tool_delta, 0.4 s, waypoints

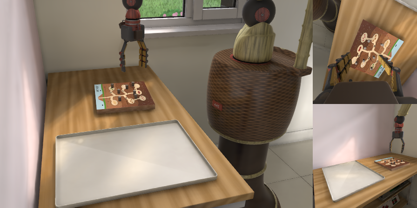R -97 436 1284, -1 100 0, -76 -1 -65, 93. Base. Camera 594, 0 44 90, 100 -1 0

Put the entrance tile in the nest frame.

done
